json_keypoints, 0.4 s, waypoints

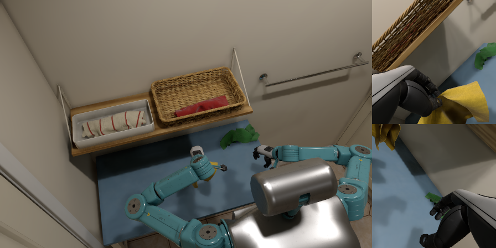R 418 -154 183, 0 0 -100, 95 33 0, 44, tips 15 17 124, 21 76 125, 4 77 125. L 425 166 320, 12 -1 -99, -99 4 -12, 0, tips 16 -42 122, 22 -57 124, 3 -56 124. Base. Camera -164 346 1386, 60 -14 -79, -27 -96 -3
{"right": {"points": [417.0, -154.0, 302.7, 387.3, -164.2, 182.5, 447.8, -143.3, 182.8], "thumb": [14.9, 17.5, 123.9], "index": [21.3, 76.4, 125.4], "middle": [3.9, 76.6, 125.4]}, "left": {"points": [410.9, 167.1, 439.0, 414.9, 166.5, 318.7, 434.8, 165.8, 321.0], "thumb": [16.1, -42.2, 122.4], "index": [21.6, -56.7, 124.4], "middle": [3.2, -55.6, 123.8]}, "base": [0.0, 0.0, 0.000]}

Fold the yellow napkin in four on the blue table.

{"right": {"points": [417.0, -154.0, 302.8, 387.2, -164.2, 182.6, 447.8, -143.3, 182.9], "thumb": [15.0, 17.3, 123.9], "index": [21.3, 76.5, 125.4], "middle": [3.9, 76.7, 125.4]}, "left": {"points": [407.5, 167.0, 460.9, 414.1, 166.4, 340.7, 433.9, 165.8, 343.4], "thumb": [19.6, -72.2, 105.3], "index": [19.5, -35.0, 114.0], "middle": [4.5, -46.4, 119.0]}, "base": [-0.1, 0.0, 0.000]}
